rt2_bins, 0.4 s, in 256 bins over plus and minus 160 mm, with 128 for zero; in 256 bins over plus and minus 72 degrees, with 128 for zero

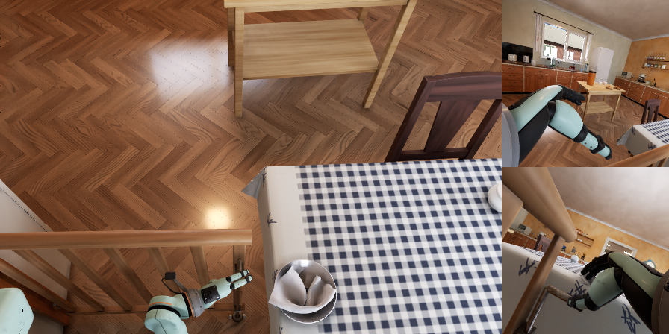R 393 -394 783, 44 -63 -64, -7 -74 67, 43, tips 13 11 105, 18 67 105, 3 67 105. L 482 137 1131, 7 -87 -49, -98 3 -19, 81, tips 13 10 103, 18 -89 104, 3 -89 105. Camera 109 -358 1779, 52 -9 -85, -12 -99 3

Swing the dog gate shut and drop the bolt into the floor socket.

0 125 126 136 128 128 128 115 128 128 128 128 128 128 128 128 128 128 128 128 128 128 128 0 128 128 128 128 128 128 128 128 128
